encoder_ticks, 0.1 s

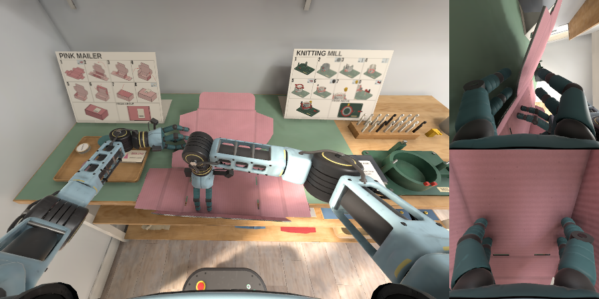R joints 64 5 -84 86 -117 91 83, 399 66 818, 0 0 -100, -100 5 0, 112, tips 18 -65 131, 19 66 131, -19 66 131, -19 -65 131. L joints 37 31 -32 54 -56 70 -111, 591 154 874, 25 -95 -20, -21 -25 95, 40, tips 19 28 131, 19 -28 131, -19 -28 131, -19 27 131. Torso joints 676. Base. Head 0 51. Camera 131 1 1371, 63 0 -78, 0 -100 0
2773,2100,1089,3031,721,3088,2990,112,18,-65,131,19,66,131,-19,66,131,-19,-65,131,2473,2400,1684,2667,1407,2846,787,40,19,28,131,19,-28,131,-19,-28,131,-19,27,131,676,0,0,2048,2049,2628

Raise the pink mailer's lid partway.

2768,2106,1084,3063,719,3096,3010,112,18,-66,131,19,66,131,-19,66,131,-19,-66,131,2425,2496,1704,2746,1387,2868,696,40,19,28,131,19,-28,131,-19,-28,131,-19,28,131,677,0,0,2048,2049,2628
